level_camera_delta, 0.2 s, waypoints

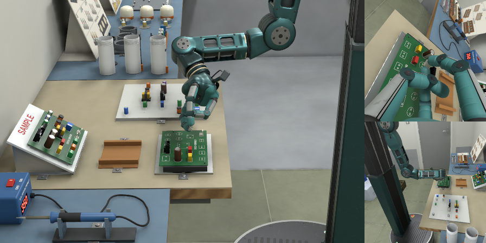R 13 674 1389, -20 45 -87, -95 -29 6, 21, tips 0 28 107, 12 7 152, -12 7 152. Base. Camera 749, -1 43 90, 100 2 0

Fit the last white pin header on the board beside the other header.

R501501505516477534499t500500500i498499499m502499499 B500500500
